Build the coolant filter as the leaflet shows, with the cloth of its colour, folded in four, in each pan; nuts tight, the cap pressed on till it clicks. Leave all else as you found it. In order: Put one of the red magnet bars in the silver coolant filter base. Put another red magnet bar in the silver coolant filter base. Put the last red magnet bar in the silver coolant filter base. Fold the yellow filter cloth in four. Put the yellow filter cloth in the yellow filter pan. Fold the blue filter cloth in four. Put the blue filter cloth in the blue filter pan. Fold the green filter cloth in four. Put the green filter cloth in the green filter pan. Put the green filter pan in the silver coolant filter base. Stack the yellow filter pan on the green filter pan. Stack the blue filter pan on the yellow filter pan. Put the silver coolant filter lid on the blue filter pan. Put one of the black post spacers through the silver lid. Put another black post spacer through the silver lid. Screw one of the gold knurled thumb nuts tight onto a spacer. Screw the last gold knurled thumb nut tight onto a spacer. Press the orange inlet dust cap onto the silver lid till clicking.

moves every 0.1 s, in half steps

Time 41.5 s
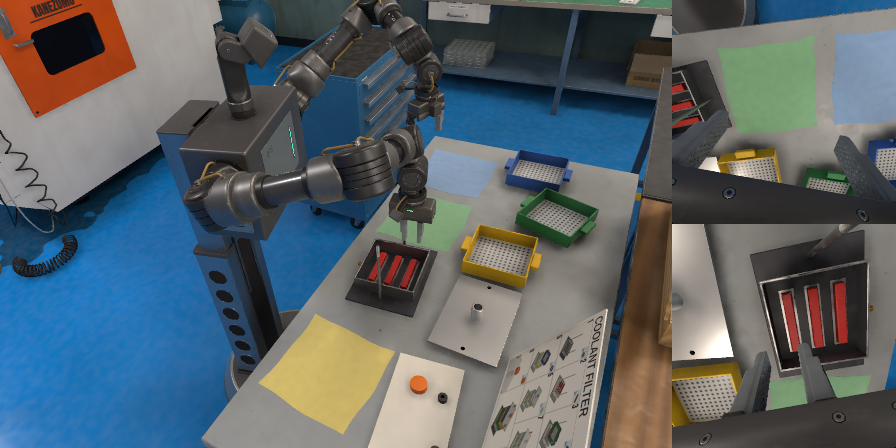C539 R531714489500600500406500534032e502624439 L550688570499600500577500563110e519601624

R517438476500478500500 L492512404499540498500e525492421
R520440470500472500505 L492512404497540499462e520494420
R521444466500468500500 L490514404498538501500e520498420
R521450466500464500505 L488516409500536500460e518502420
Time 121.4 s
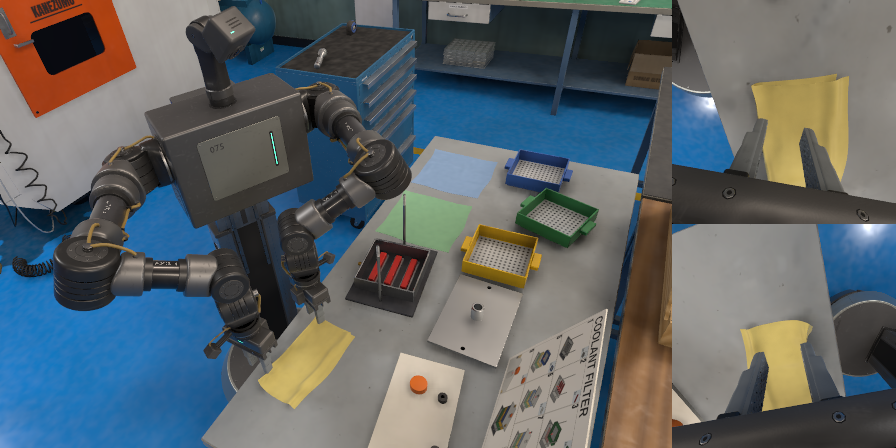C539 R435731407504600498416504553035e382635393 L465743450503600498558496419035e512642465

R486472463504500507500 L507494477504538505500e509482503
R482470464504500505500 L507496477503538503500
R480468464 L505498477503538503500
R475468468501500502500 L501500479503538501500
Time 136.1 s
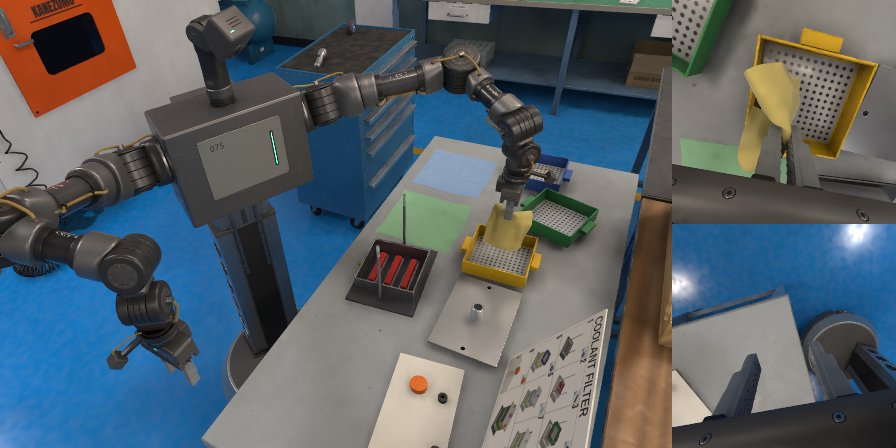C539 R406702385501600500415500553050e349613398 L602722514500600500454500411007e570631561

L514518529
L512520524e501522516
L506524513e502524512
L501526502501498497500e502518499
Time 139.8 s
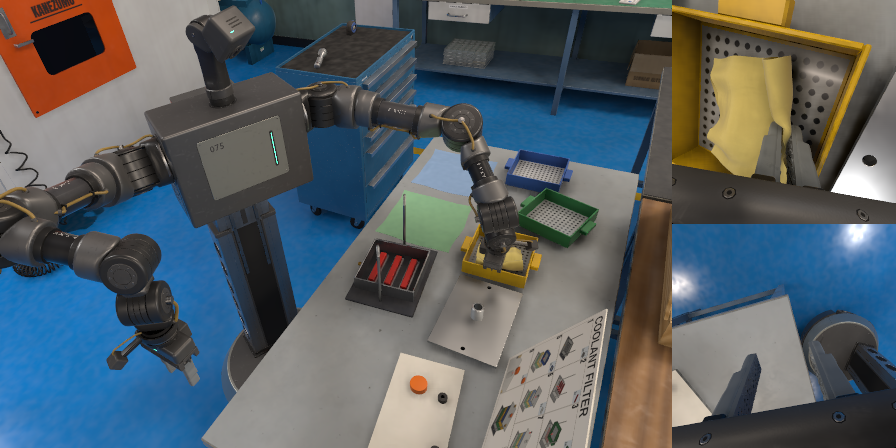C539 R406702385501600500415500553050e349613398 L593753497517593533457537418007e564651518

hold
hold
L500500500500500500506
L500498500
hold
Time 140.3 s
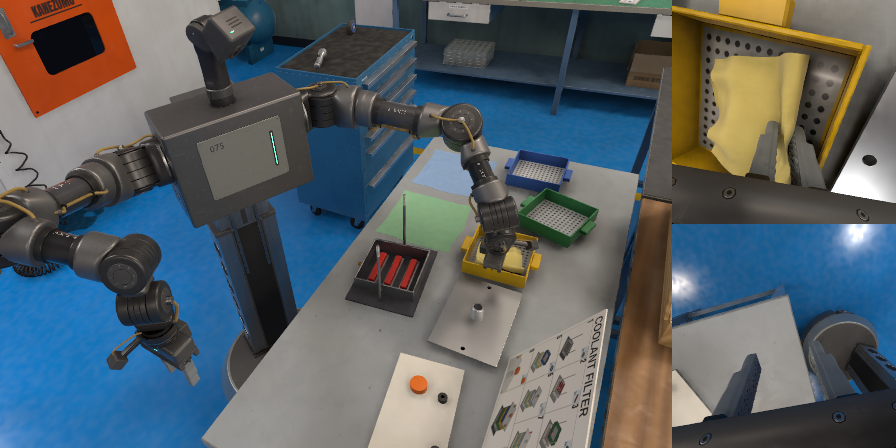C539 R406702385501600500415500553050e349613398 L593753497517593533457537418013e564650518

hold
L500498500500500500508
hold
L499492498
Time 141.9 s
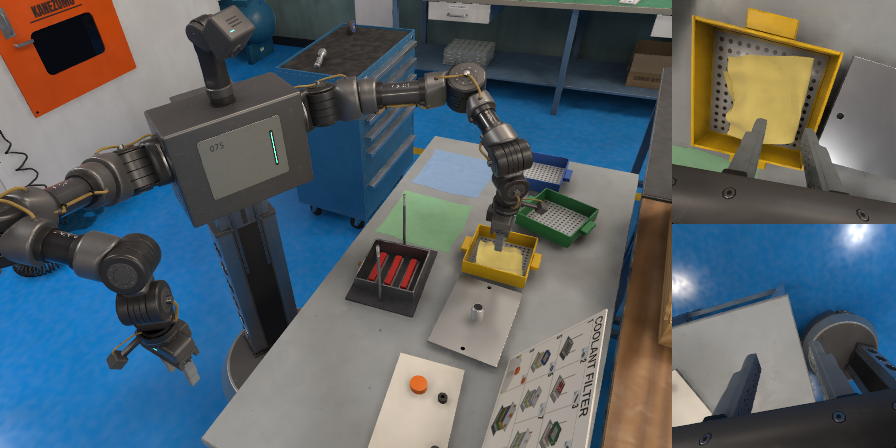C539 R406702385501600500415500553050e349613398 L593733497503600505454506411036e571636544

L506488513489500506500
L507492508492500502500
L503496503
hold
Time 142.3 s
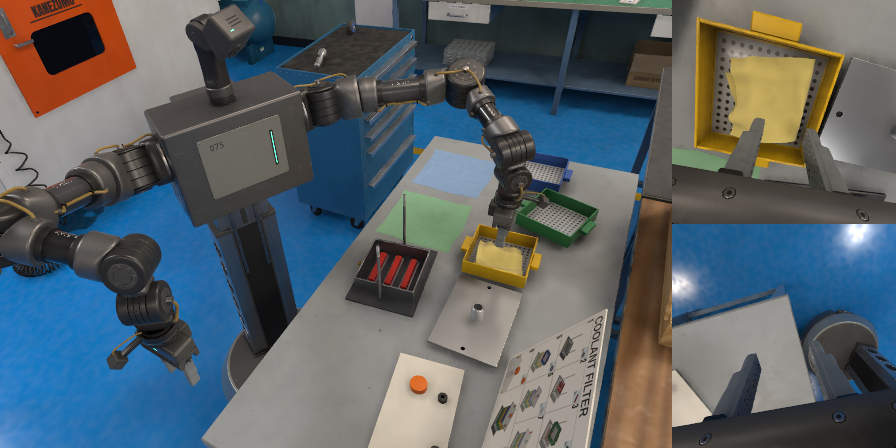C539 R406702385501600500415500553050e349613398 L594731499501600500454500411040e571636550

hold
hold
hold
L499502503
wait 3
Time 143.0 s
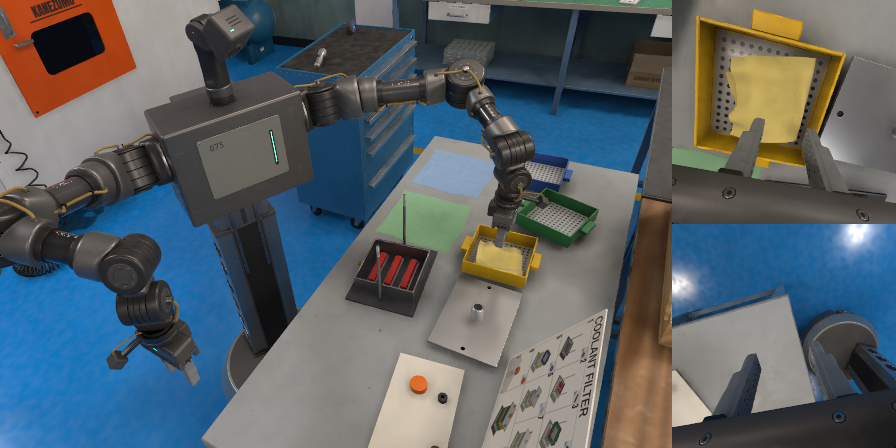C539 R406702385501600500415500553050e349612398 L594731499501600500454500411040e571636550

R503496501500504500500 L500482500
R506490504500506500500 L500462500
R511484507500508500500 L499440498
R514480510500510500500 L497426497
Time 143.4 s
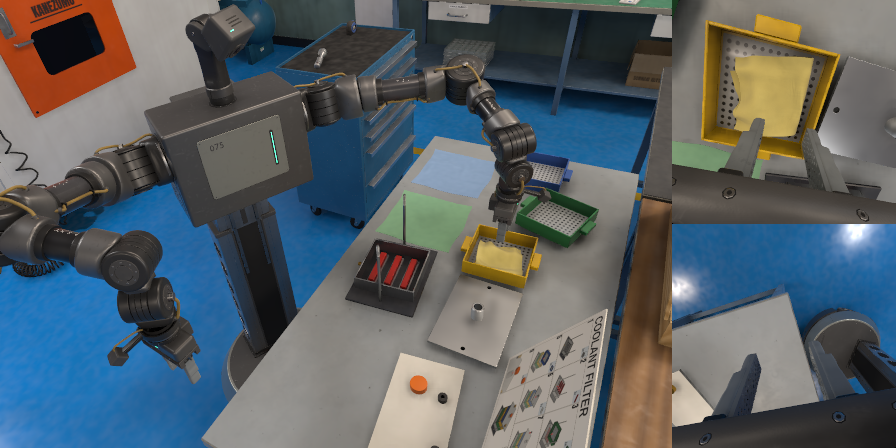C539 R407700385501600500417500556050e350611398 L594724499501600500454500411040e571633552

R519476513500516500500 L494410494
R526472515501520502500 L489400491e491444497
R534470521501522502500e532470509 L475398481501496502500e486432490
R539470523500524500500e536460514 L459406471501490502500e482428483
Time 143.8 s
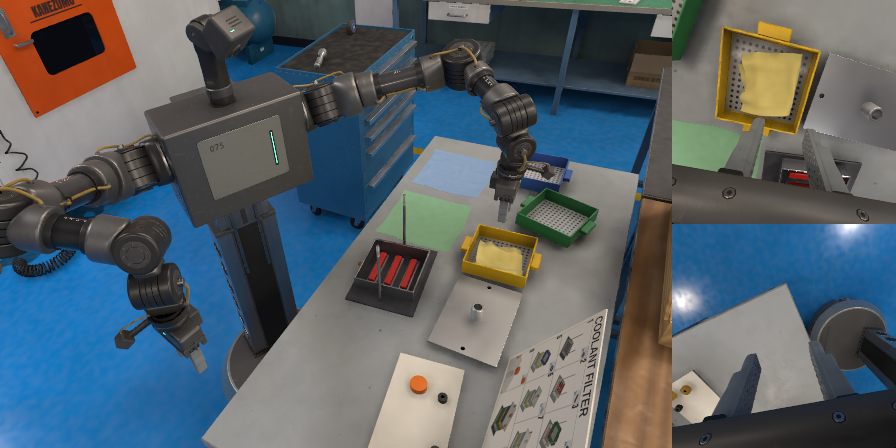C539 R411695388500600500424500565050e355608399 L592707498501600500454500411040e569623552

R539474523500524500500e533466512 L440424458500482500500e481432473
R535480522500520500500 L425440451502478499500e481444466
R530484520500518500500 L415454444501474502500e481452460
R528488516500516500500 L409460439501472502500e476450453
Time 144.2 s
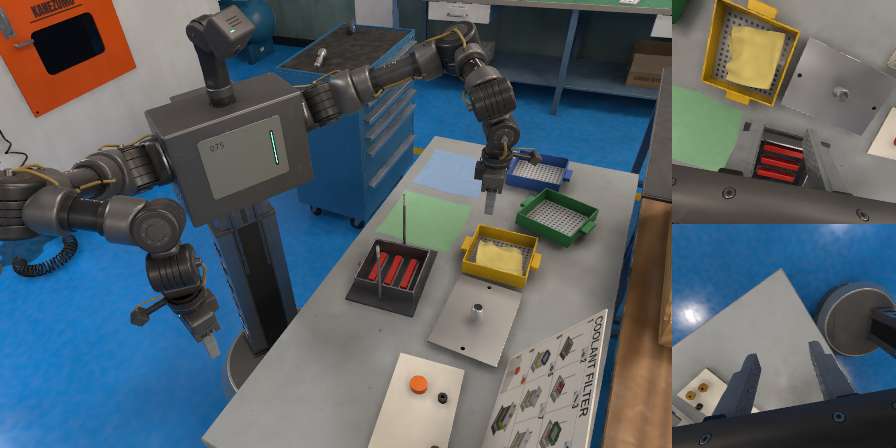C539 R419690393500600500436500577050e361602401 L580692489501600500466500406040e565610546

R528490516500514500500 L408470442501472502500e475458449
R531488517500514500500 L405474440500474500500e478470444
R531488519499514498500 L405480440500474500500e479478442
R534490521499516498500 L405486440500474500500e473474437
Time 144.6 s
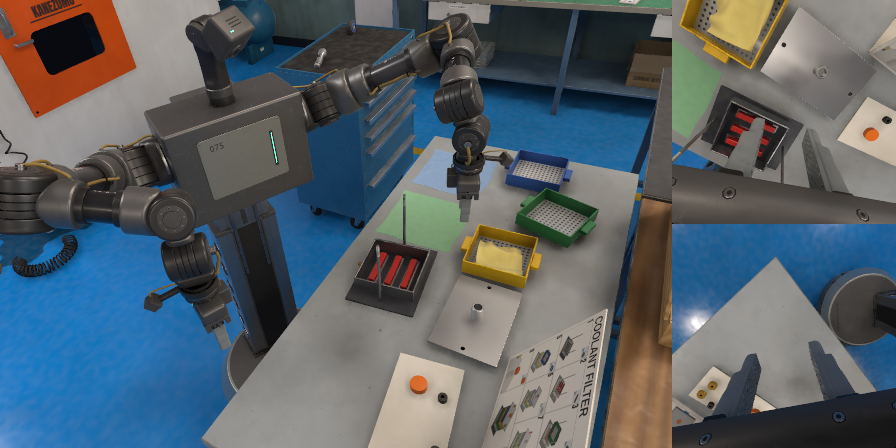C539 R425688396500600500444500583050e367600401 L560686476501600500485500401040e560603534

R536494522500516500500 L403494441499476503500e468476435
R539492523502516499500 L401496440499478503503
R542492526502516499500e542486512 L404498443501478502500
R544492526500518500500e543476518 L404500445500480500507
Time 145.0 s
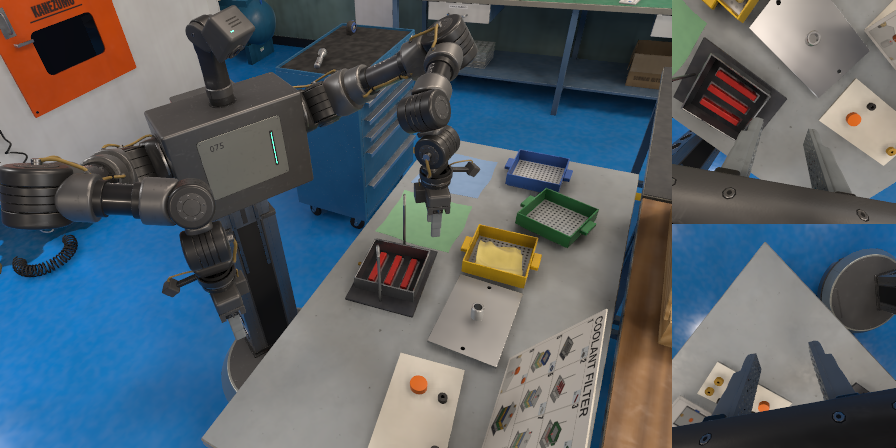C539 R434686402500600500456500590050e375599403 L538684462500600500504500400043e553599520

R545492528500516500500e546480519 L403500445500480500500
R545494528500516500503 L401500448498482501504
R544496526500514500500 L404500449499484503500
R542496524500514500500 L411500451501484502500
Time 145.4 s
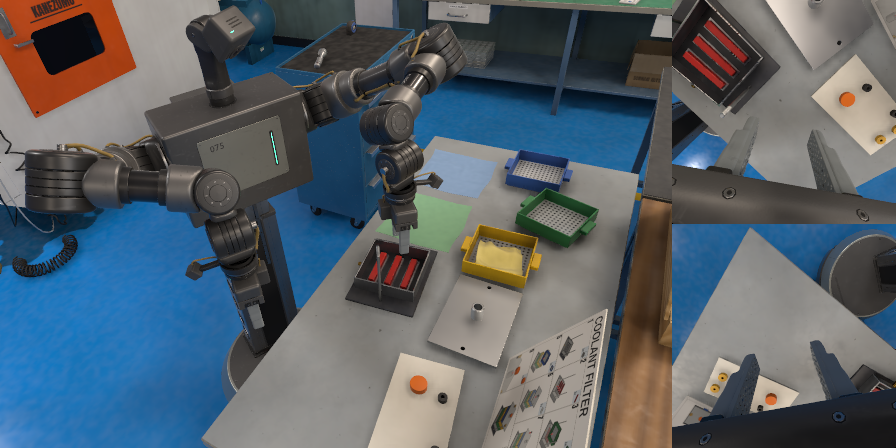C539 R443685407500600500466500594053e384596406 L518684451500600500517500402051e544598505

R536496522500512500500 L424500459500486500500
R529498518499510498500 L440500469500490500504
R521498514499506498500 L455498477498494501500e470494472
R514500512500504500500 L468500485
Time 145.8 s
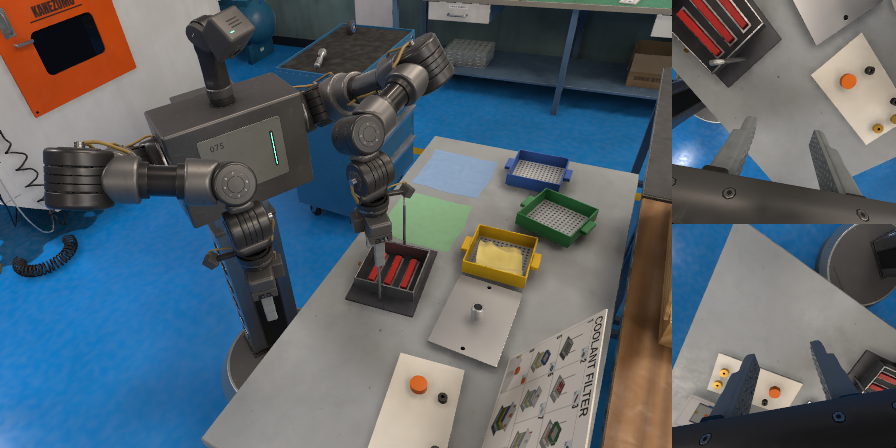C539 R450684411500600500473500596053e390596407 L504684444500600500525500403055e536598494

R508500506
hold
L502500499
L500500500
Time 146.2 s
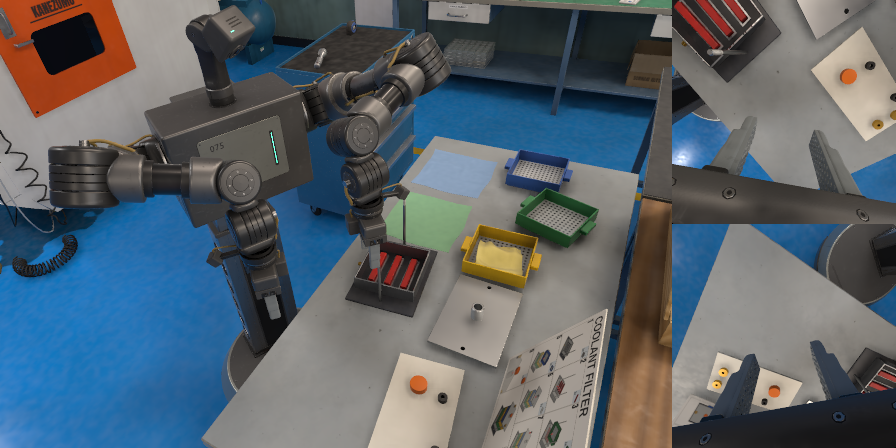C539 R451684412500600500474500597053e391597408 L502684443500600500525500403055e534598493

hold
B500500495
B500500487
B500500476
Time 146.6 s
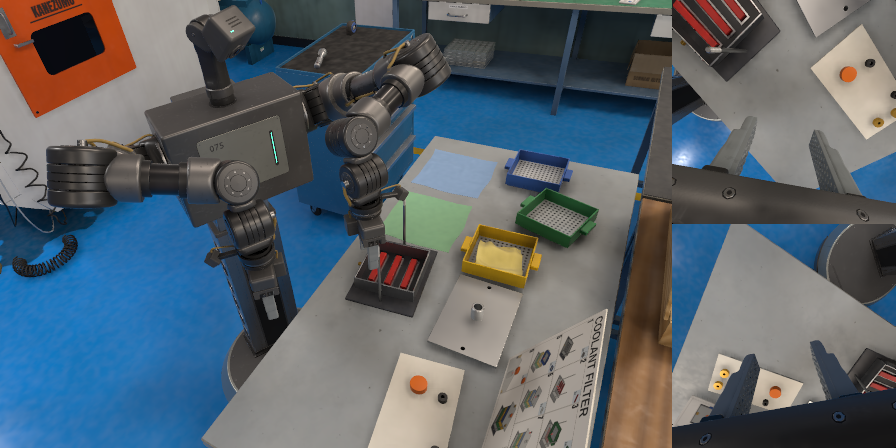C539 R449684411500600500476500597053e390597408 L501684442500600500524500403055e534598492

B500500467
R496500499 L495500497 B500500457
B500500450
B500500442
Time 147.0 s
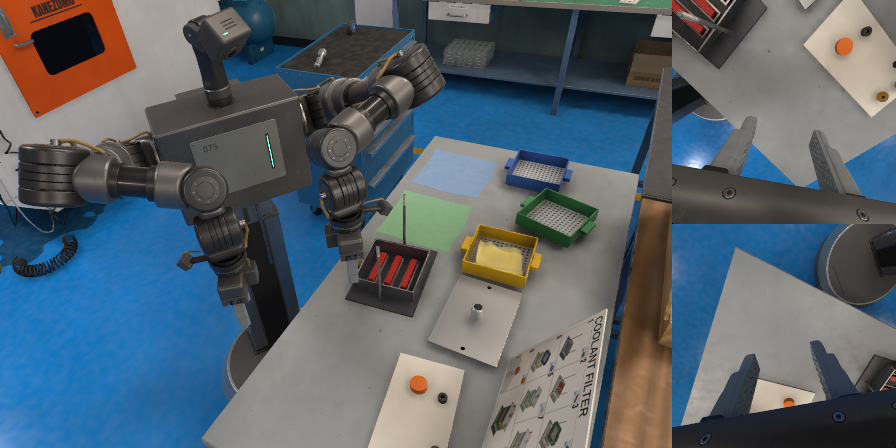C539 R434684408500600500487500599053e375596412 L489684432500600500512500401055e528598478

R498500501 B500500435
B500500429
L497498499 B500500424
R496500499 B500500421
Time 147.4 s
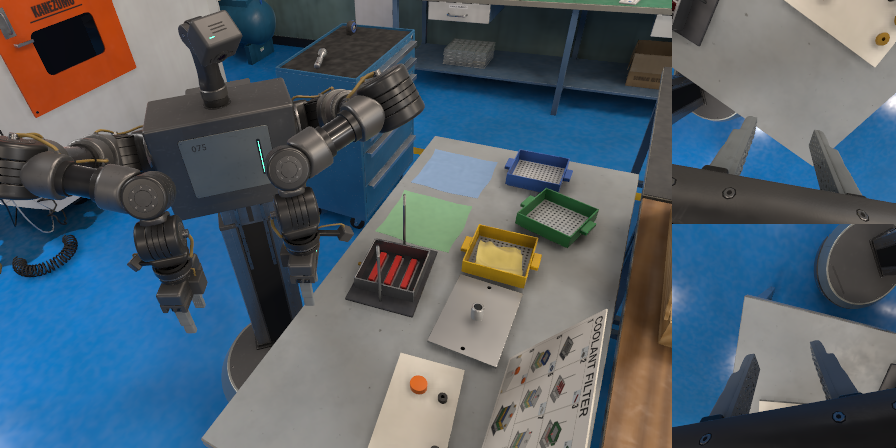C539 R408684406500600500507500600053e351597422 L467684418500600500492500400055e514598455

B500500418
B500500416
B500500416
B500500417
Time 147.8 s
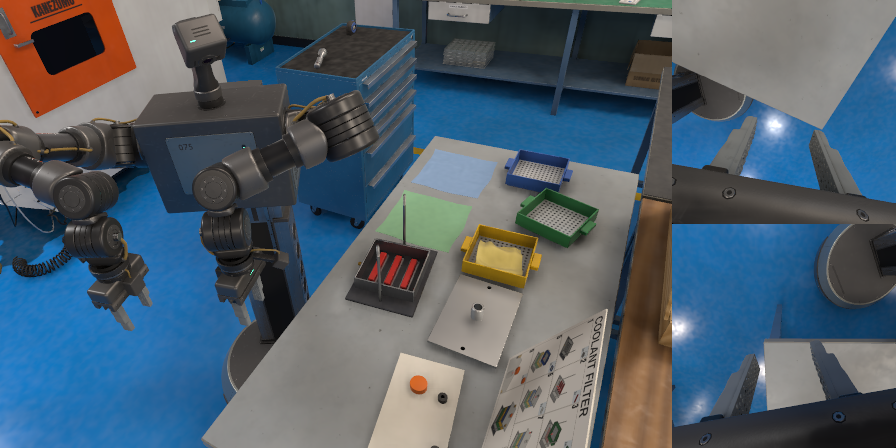C539 R377684410500600500531500595053e325597440 L437684408500600500468500405055e491598433

R501498502 B500500419
B500500422
B500500426
B500500431
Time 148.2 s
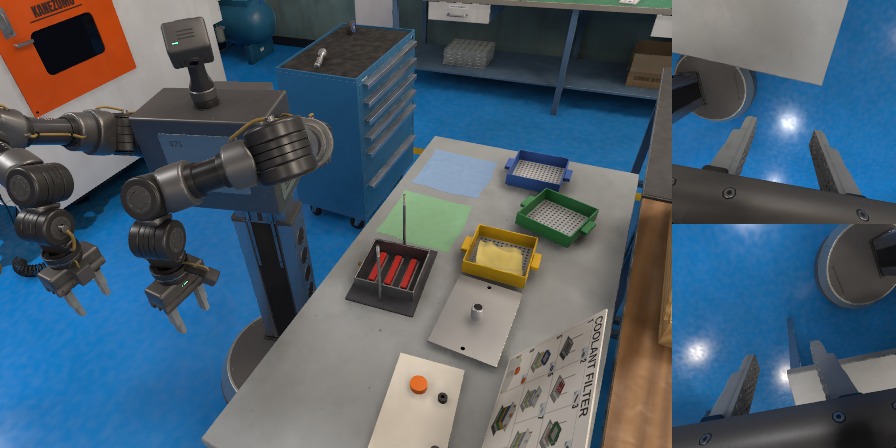C539 R352684420500600500550500587053e306596462 L411684406500600500450500414055e466598417

B500500438
L503500501 B500500445
R504500499 B500500453
L504500499 B500500462
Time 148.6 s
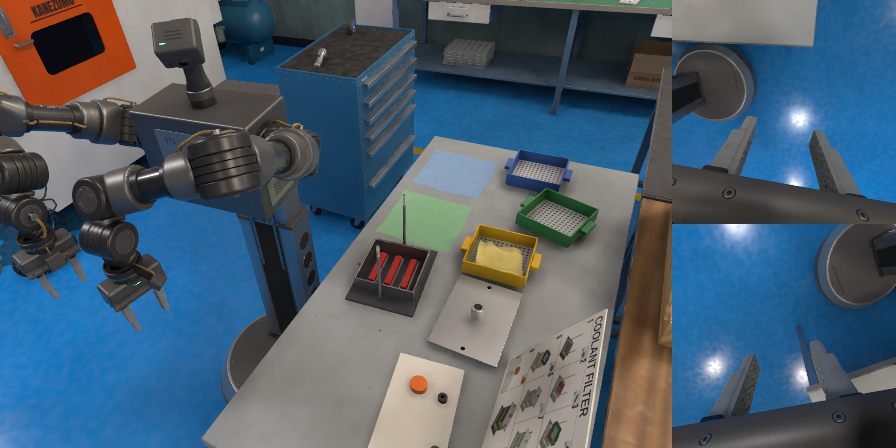C539 R331684434500600500566500575053e295597481 L386684408500600500434500425055e446598410

L504500499 B500500471
B500500480
B500500489
R504500499 L504500499 B497500497
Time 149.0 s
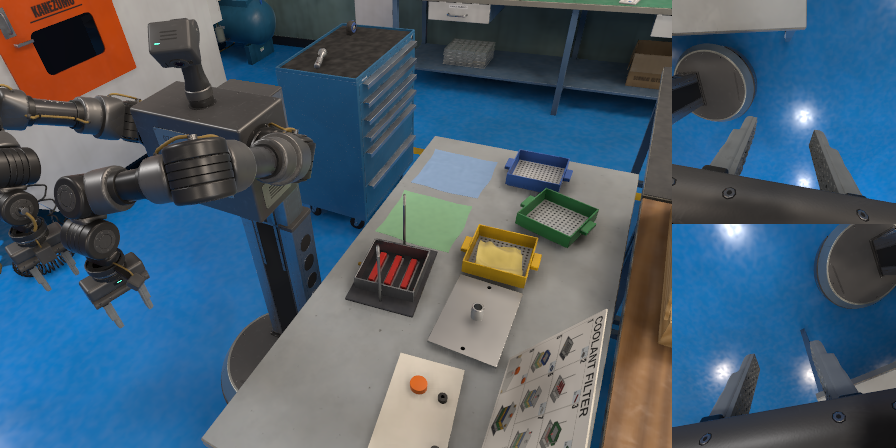C539 R325684439500600500570500571053e292597488 L378684410500600500429500429055e438598408

B491500500
L504498501500498500500 B482500501
B473500500
B463500500
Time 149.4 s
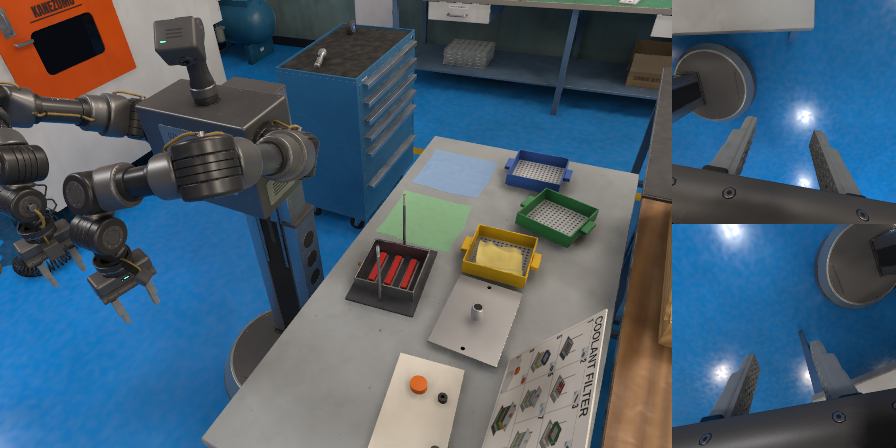C539 R329685444500600501570500571053e295597494 L382685415500600500430500429055e441598414

B455500499
B448500499
B442500499
L501500502 B437500499
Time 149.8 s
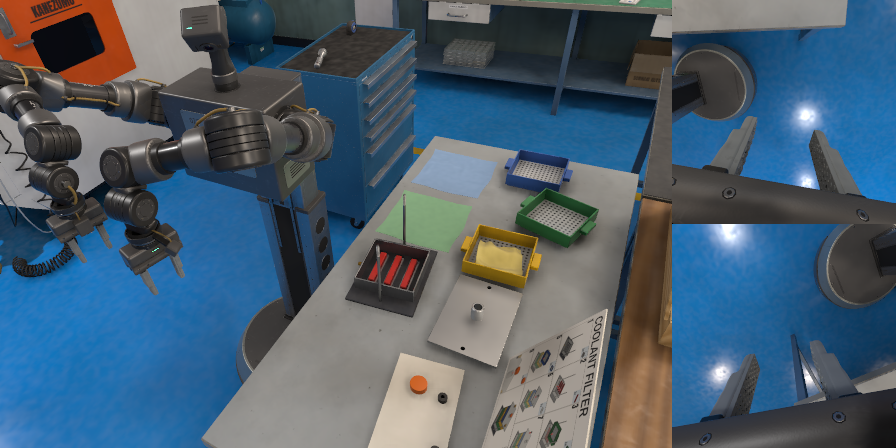C539 R339684463500600500571500571053e306597513 L391684434500600500430500429055e451598432

B433500498
B430500498
B427500498
B428500499
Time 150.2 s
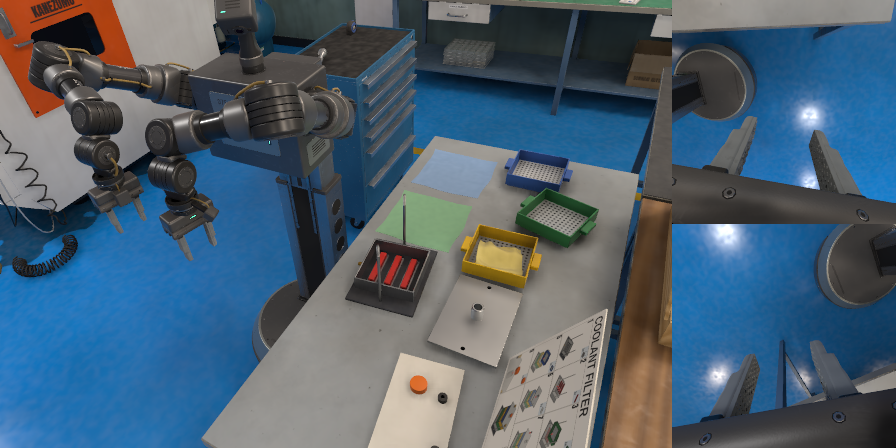C539 R351684486500600500571500571053e319597539 L403684457500600500429500429055e465598457

B428500499
B431500499
B435500498
B440500498
